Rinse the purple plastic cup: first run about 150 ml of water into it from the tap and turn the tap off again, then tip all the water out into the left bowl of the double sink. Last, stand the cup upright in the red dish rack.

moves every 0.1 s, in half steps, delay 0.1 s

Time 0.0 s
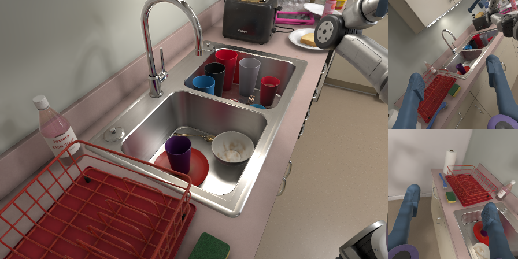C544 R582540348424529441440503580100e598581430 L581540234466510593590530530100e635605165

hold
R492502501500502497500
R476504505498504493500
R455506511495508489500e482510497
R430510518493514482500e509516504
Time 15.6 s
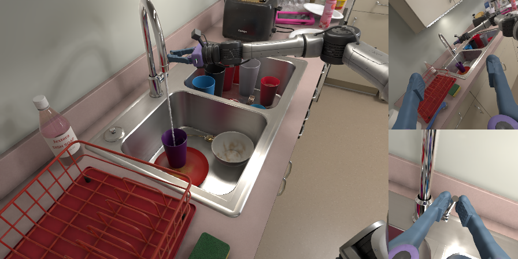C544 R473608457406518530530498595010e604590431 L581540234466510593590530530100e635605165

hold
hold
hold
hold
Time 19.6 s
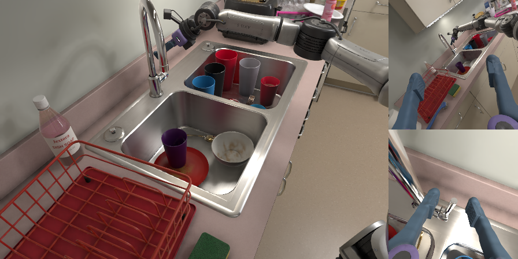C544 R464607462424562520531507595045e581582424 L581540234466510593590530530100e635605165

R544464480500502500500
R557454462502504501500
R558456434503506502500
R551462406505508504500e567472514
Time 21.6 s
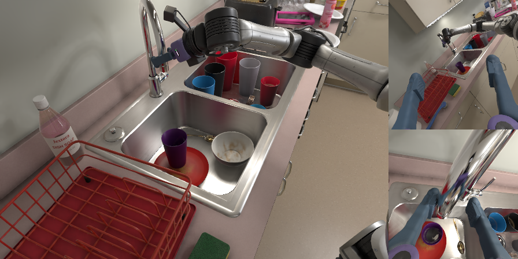C544 R475583408432553551561500580045e575584421 L581540234466510593590530530100e635605165

R548498535500464500500
R551502542498460499500
R552502548498460499500
R545500547500462500500
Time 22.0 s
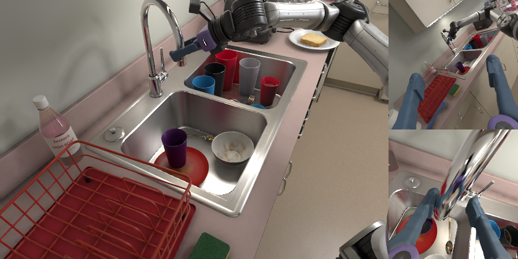C544 R486583416421553532537500593045e601569430 L581540234466510593590530530100e635605165

R535500540500468500500
R524500532500476500500
R517500525500484500500
R511500518500486500500
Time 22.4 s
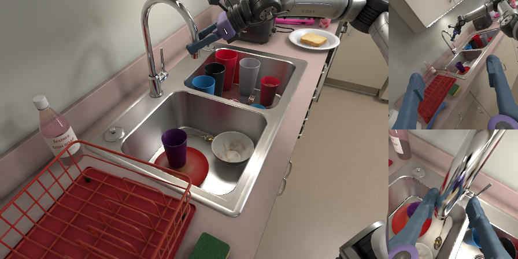C544 R494583424416553512514500599045e618566431 L581540234466510593590530530100e635605165

R508500513
hold
hold
R510504497500500500540
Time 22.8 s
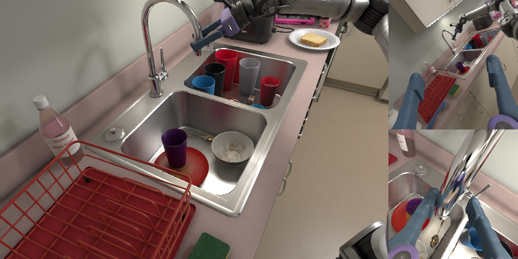C544 R496583427415553506507500600045e621567431 L581540234466510593590530530100e635605165

R525510493500500500540
R544518490500500500540
R555528483500500497540
R544552467500500497540
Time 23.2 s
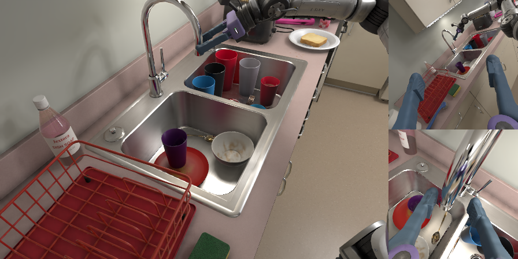C544 R501585426415553507508500600059e627567430 L581540234466510593590530530100e635605165

R522576449499500494500
R502590437499500492500
R488594435499500492500
R483594435499500494500
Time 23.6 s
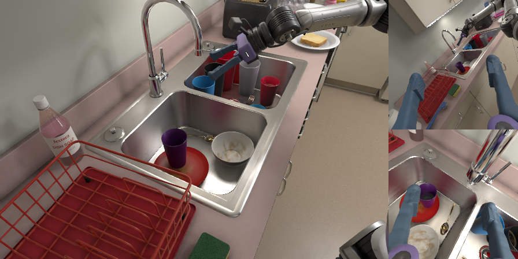C544 R507600416417556507508500600099e631566430 L581540234466510593590530530100e635605165

R480592436499502494500
R476594441500502493500
R469598450500500493500
R462598467
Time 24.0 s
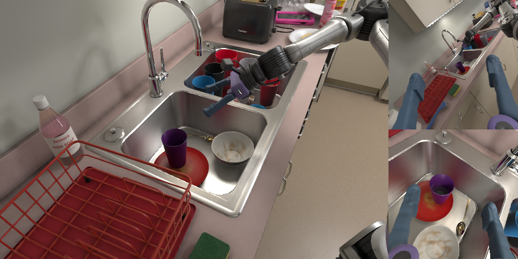C544 R502621402420560507509500600099e617573432 L581540234466510593590530530100e635605165

R456594483
R458580494
R464566501
R475546504
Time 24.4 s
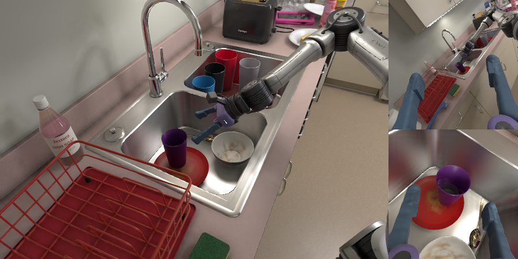C544 R493642397421561507508500600099e601579431 L581540234466510593590530530100e635605165

R483528503
R492512501
hold
hold
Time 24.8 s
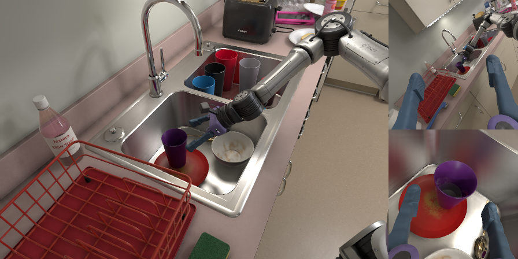C544 R489649397421561507508500600099e596581430 L581540234466510593590530530100e635605165

hold
hold
R490508500
R479518502
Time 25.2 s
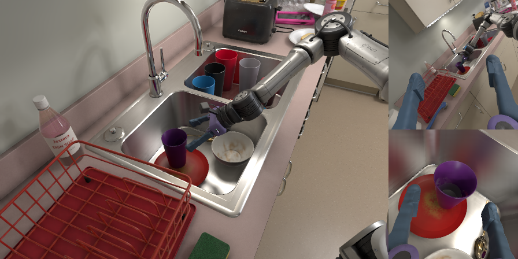C544 R489649397421561507508500600099e596581430 L581540234466510593590530530100e635605165

R465528504
R454536506
R450540503
R452538502
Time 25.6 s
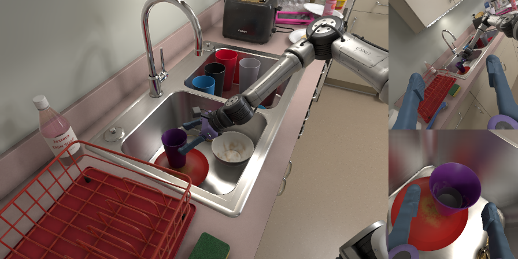C544 R482655398421561507508500600099e588584427 L581540234466510593590530530100e635605165

R463532503
R475522504
R486508502
R496502499498502499500
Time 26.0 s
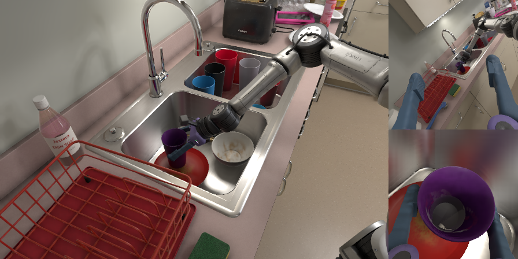C544 R473662399421561507508500600099e579587423 L581540234466510593590530530100e635605165

hold
R500498500500500500500
hold
R500500500500500500462
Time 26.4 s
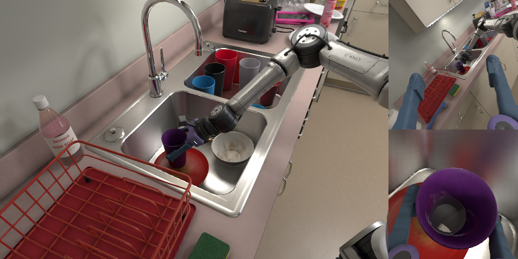C544 R473662399422562507509500600099e579587423 L581540234466510593590530530100e635605165

R500500500
hold
hold
hold
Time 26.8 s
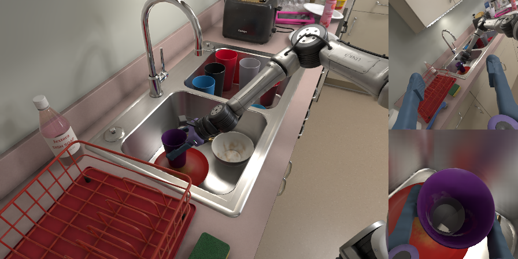C544 R473662399422562507509500600089e579587423 L581540234466510593590530530100e635605165

hold
R500498500
R500486500
R500470500
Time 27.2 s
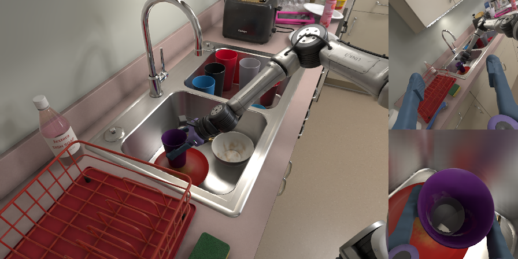C544 R473662399422562507509500600088e579587423 L581540234466510593590530530100e635605165

R504448495
R509430487496498502500
R519416474490496503500
R529412464486496502500
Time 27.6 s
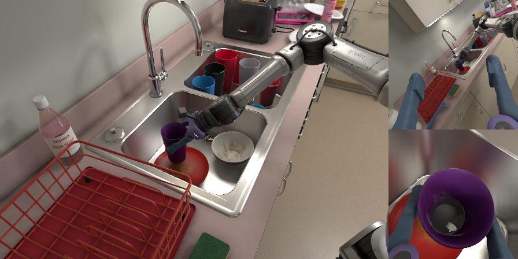C544 R474651398421562506509501600088e583585425 L581540234466510593590530530100e635605165

R541418448479498502500
R550430435470502503500e543502516
R555444424466506502500
R560454418462506502500
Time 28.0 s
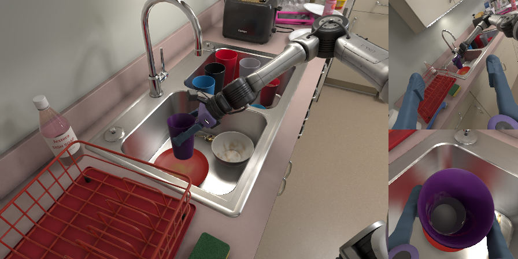C544 R482634387420560496508517598088e594583429 L581540234466510593590530530100e635605165

R564460416457508501500
R562460419454508501500
R552466422450510501500
R542474429447512498500
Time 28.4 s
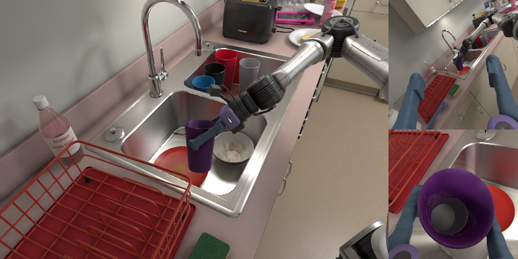C544 R496624369419556482513547588088e601584431 L581540234466510593590530530100e635605165

R531482441445512497500
R523488452445512497500
R516494465448514497500
R510498475454514496500
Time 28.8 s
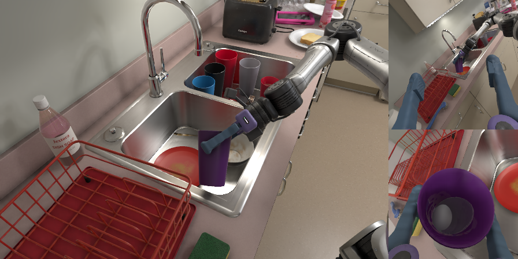C544 R503620356417547469521577560088e603587431 L581540234466510593590530530100e635605165

R505506486461512496500
R501510496465512494500
R500512500468512494500e513536499
R500514503469512495500e517546497
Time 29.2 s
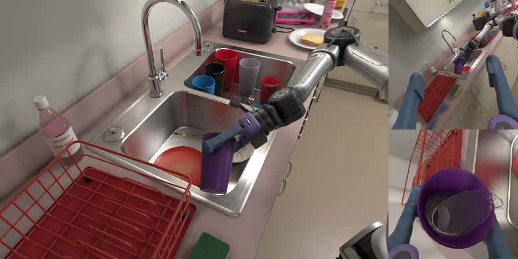C544 R505621352415539464529591530088e605592431 L581540234466510593590530530100e635605165

R499514504468512494500e519552494
R499512504468512494500e520558490
R501512506468512494500e525564486
R501512508468512494500e529570481
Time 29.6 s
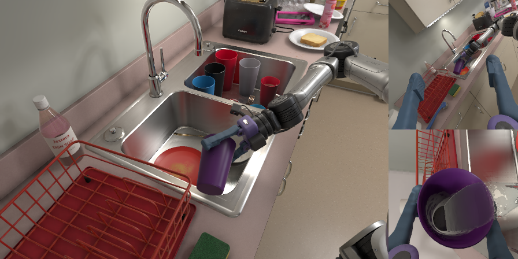C544 R505624353414534463535594504088e609604430 L581540234466510593590530530100e635605165

R500510510463512493500e533576475
R501510513460512491500e535580469
R502512514460512491500e537578463
R502512514464510491500e533562465
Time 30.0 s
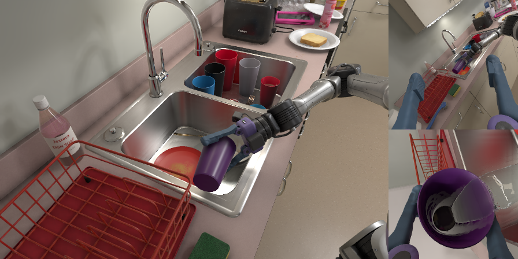C544 R505626355412528462539588475087e616620425 L581540234466510593590530530100e635605165

R501508508472508494500e522538477
R501506506481506496500
hold
hold
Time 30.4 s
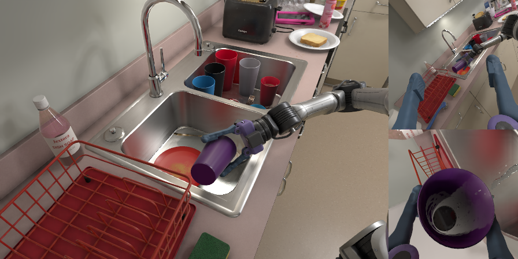C544 R505628357411524462541578453087e621630419 L581540234466510593590530530100e635605165

R500500500500500500500
hold
hold
hold
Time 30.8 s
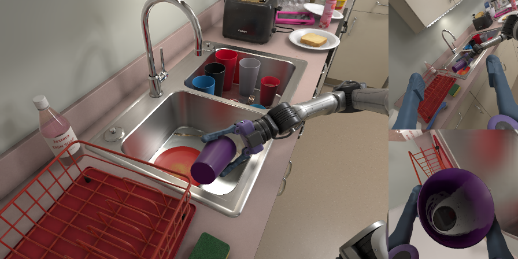C544 R505629357411524462541578453087e621630419 L581540234466510593590530530100e635605165

hold
hold
hold
hold
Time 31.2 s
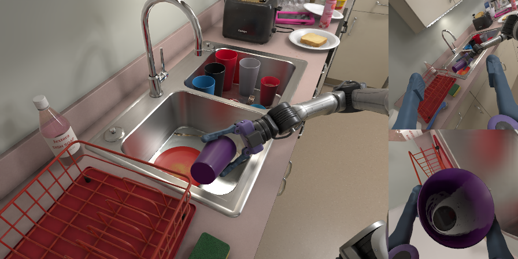C544 R505629357411524462541578453087e621630419 L581540234466510593590530530100e635605165

hold
hold
hold
hold
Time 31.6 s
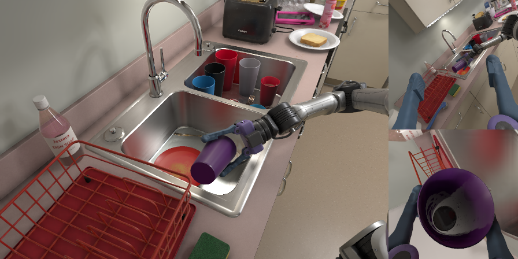C544 R505629357411524462541578453087e621630419 L581540234466510593590530530100e635605165

hold
hold
hold
hold
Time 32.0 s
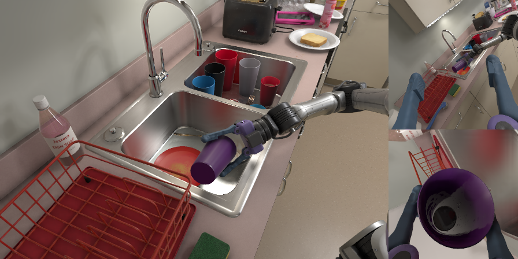C544 R505629357411524462541578453087e621630419 L581540234466510593590530530100e635605165

hold
hold
hold
hold
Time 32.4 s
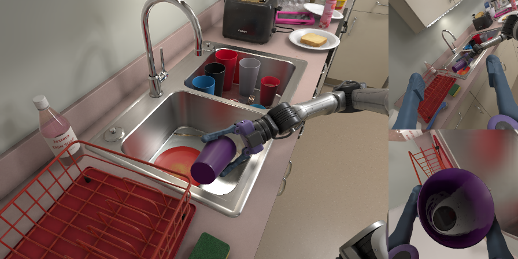C544 R505629357411524462541578453087e621630419 L581540234466510593590530530100e635605165

hold
hold
hold
hold
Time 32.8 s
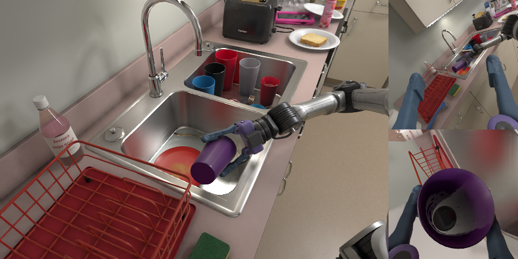C544 R505629357411524462541578453087e621630419 L581540234466510593590530530100e635605165

hold
hold
hold
hold
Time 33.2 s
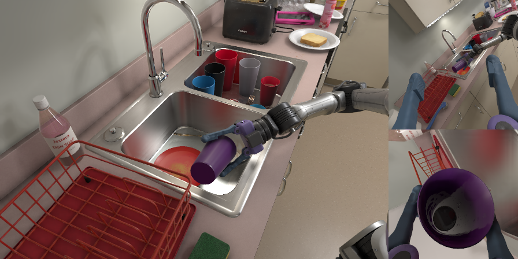C544 R505629357411524462541578453087e621630419 L581540234466510593590530530100e635605165

hold
hold
hold
hold
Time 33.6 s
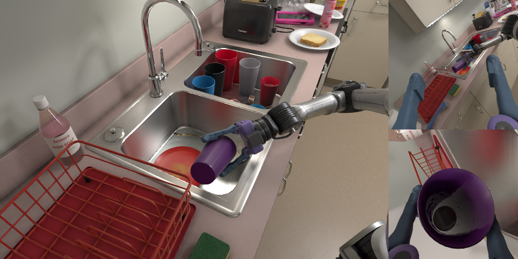C544 R505629357411524462541578453087e621630419 L581540234466510593590530530100e635605165

hold
hold
hold
hold
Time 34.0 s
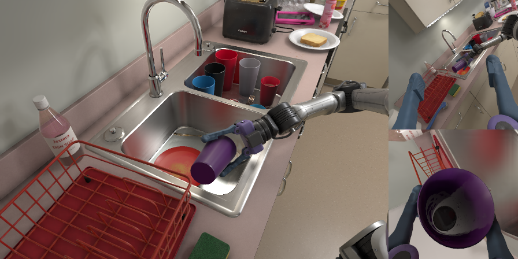C544 R505629357411524462541578453087e621630419 L581540234466510593590530530100e635605165

hold
hold
hold
hold
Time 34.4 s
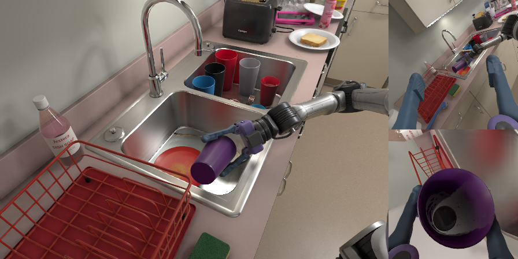C544 R505629357411524462541578453087e621630419 L581540234466510593590530530100e635605165

hold
hold
hold
hold
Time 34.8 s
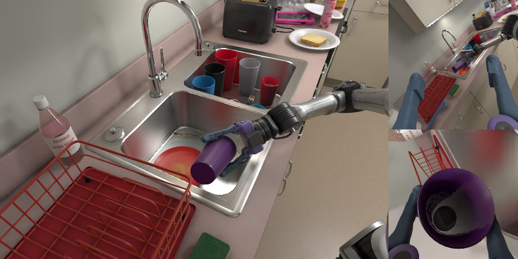C544 R505629357411524462541578453087e621630419 L581540234466510593590530530100e635605165

hold
hold
hold
hold
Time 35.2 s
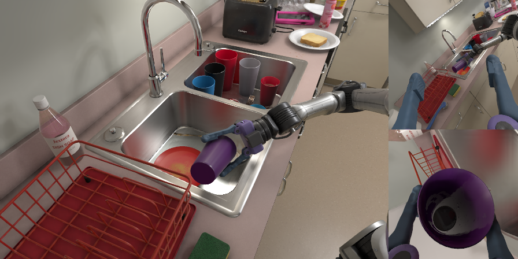C544 R505629357411524462541578453087e621630419 L581540234466510593590530530100e635605165

hold
hold
hold
hold
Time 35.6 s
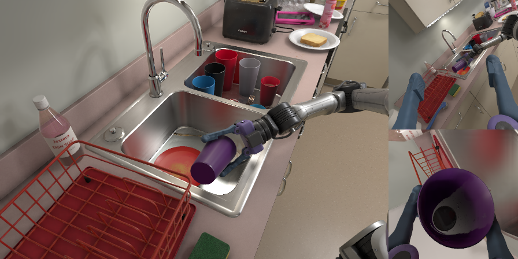C544 R505629357411524462541578453087e621630419 L581540234466510593590530530100e635605165

hold
hold
hold
hold
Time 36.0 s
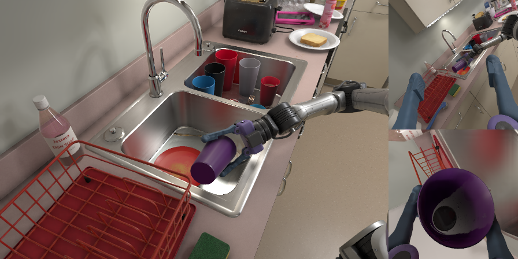C544 R505629357411524462541578453087e621630419 L581540234466510593590530530100e635605165

hold
hold
hold
hold
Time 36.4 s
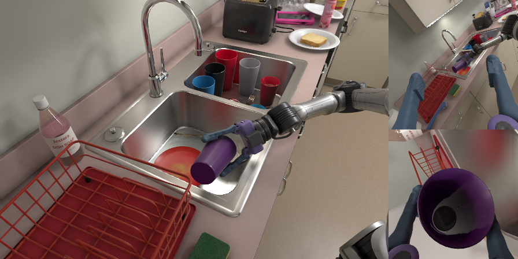C544 R505629357411524462541578453087e621630419 L581540234466510593590530530100e635605165

hold
hold
hold
hold
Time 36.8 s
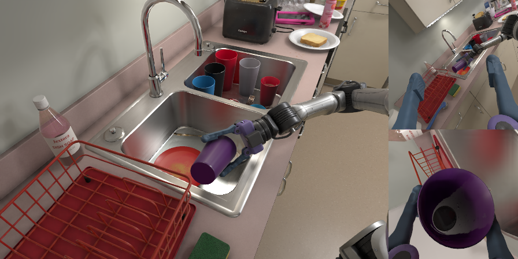C544 R505629357411524462541578453087e621630419 L581540234466510593590530530100e635605165

hold
hold
hold
hold
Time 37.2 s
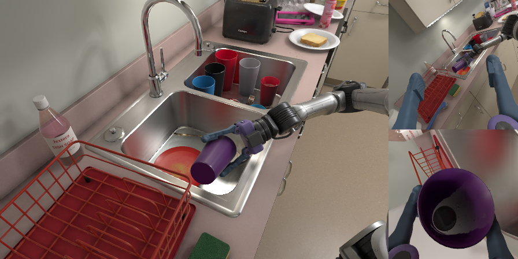C544 R505629357411524462541578453087e621630419 L581540234466510593590530530100e635605165

hold
hold
hold
hold
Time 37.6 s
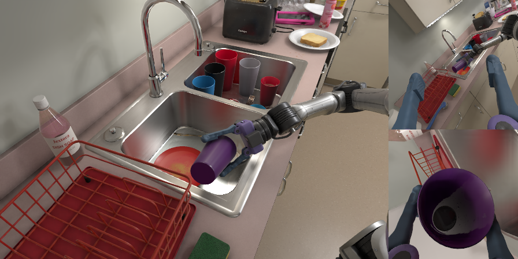C544 R505629357411524462541578453087e621630419 L581540234466510593590530530100e635605165

hold
hold
hold
hold
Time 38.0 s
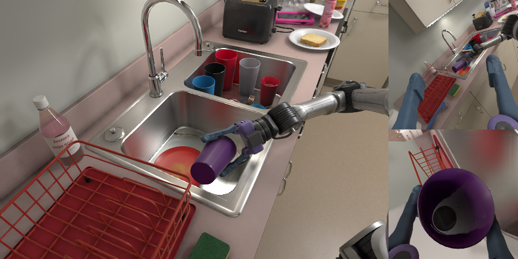C544 R505629357411524462541578453087e621630419 L581540234466510593590530530100e635605165

hold
hold
hold
hold
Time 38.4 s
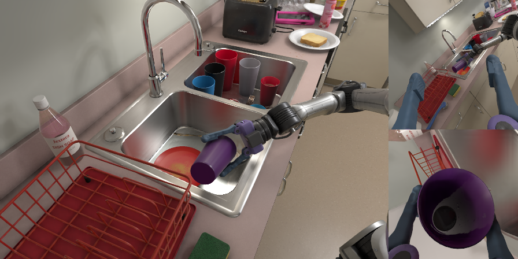C544 R505629357411524462541578453087e621630419 L581540234466510593590530530100e635605165

hold
hold
hold
hold
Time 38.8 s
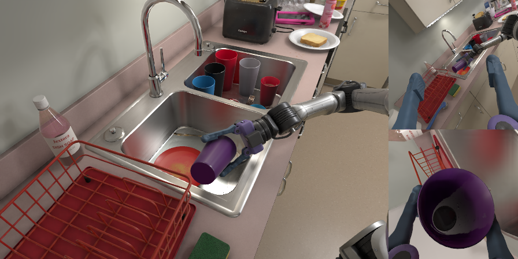C544 R505629357411524462541578453087e621630419 L581540234466510593590530530100e635605165

hold
hold
hold
hold
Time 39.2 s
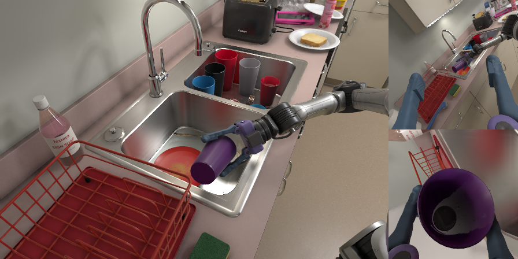C544 R505629357411524462541578453087e621630419 L581540234466510593590530530100e635605165

hold
hold
R499492502507498500500
R498484503519494501500
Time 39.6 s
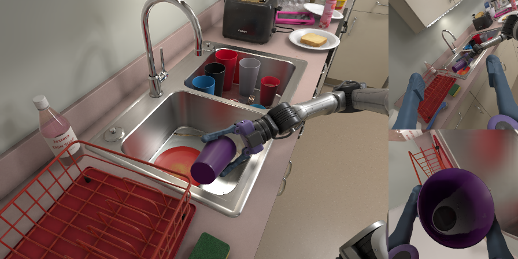C544 R505629357411524462541578453087e621630419 L581540234466510593590530530100e635605165

R495472504533490502500
R492462504546488501500
R490454503558484502500
R488448503562482503500
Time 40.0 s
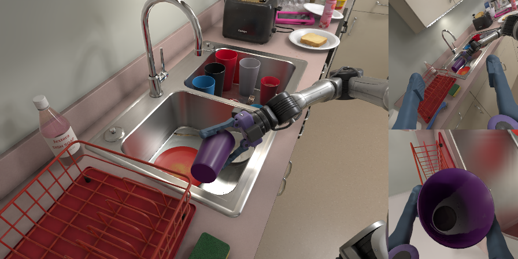C544 R504623358413532463543587476087e615618426 L581540234466510593590530530100e635605165

R488448503564480504500
R489448505564480504500
R488446503565482503500
R484444498565482503500
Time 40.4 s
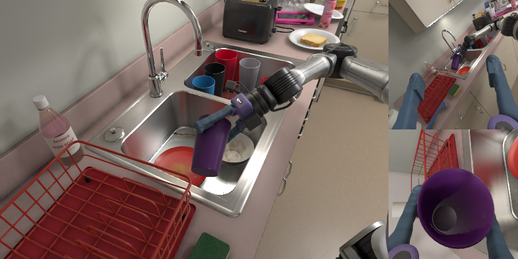C544 R501611359417547469540588526087e604601430 L581540234466510593590530530100e635605165

R473440483562478503500
R463436466560474502500
R456434448557474500500
R451434435551474498500
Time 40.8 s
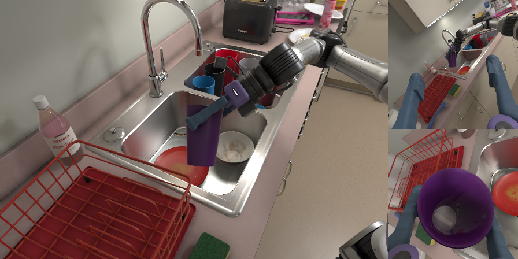C544 R496598355421558481530565570087e586589426 L581540234466510593590530530100e635605165

R446434431548474498500
R442438433547474500500e414426428
R430450444542478501500e430430427
R413462456534482500500e441444428
